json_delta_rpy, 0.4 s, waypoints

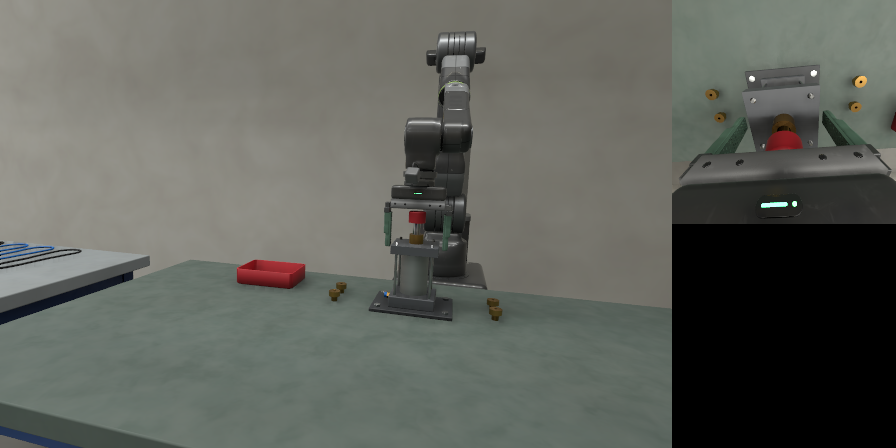R 419 -45 143, 0 0 -100, 1 -100 0, 109. Base. Camera 1301 32 300, -95 -28 -14, -28 96 3

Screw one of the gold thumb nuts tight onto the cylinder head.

{"arm": {"position": {"x": -0.9, "y": 3.3, "z": 52.1}, "rotation": {"roll": 0.0, "pitch": 0.0, "yaw": 5.5}, "grip": 1.00}, "base": {"forward": -0.2, "left": -0.1, "turn_left": 0.0}}
